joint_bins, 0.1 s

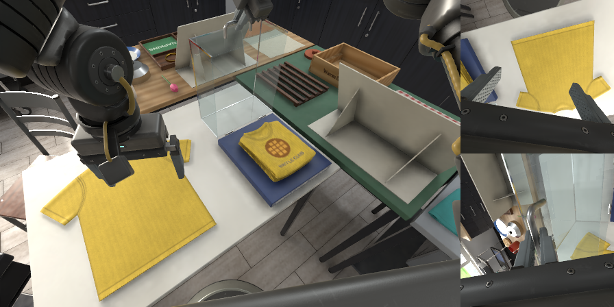R joints 116 9 -116 51 -53 22 28, 783 -124 376, 52 26 -81, -73 -35 -58, 10. L joints 132 18 -101 135 -62 29 -149, 345 111 303, 0 0 -100, 0 100 0, 110. Torso joints 734. Base. Head -8 52. Camera 124 -10 623, 61 -9 -79, -14 -99 0

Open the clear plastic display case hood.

127 126 127 124 129 130 127 16 128 128 128 128 128 128 128 255 128 128 128 128 128 128
